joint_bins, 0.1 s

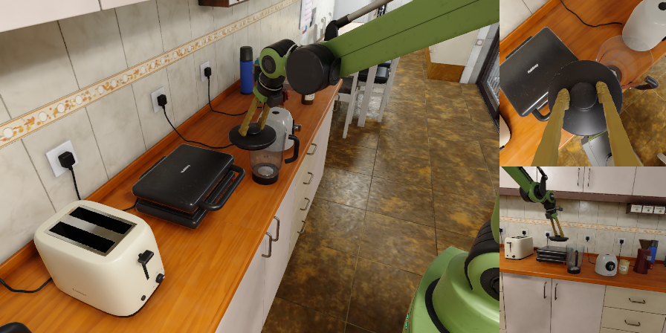R joints 7 7 120 -5 64 12, 716 -104 274, 41 -13 -90, -30 -95 0, 50. Torso joints 299. Camera 219 593 728, 48 -66 -57, -81 -59 0

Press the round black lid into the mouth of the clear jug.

131 130 128 130 128 124 79 128
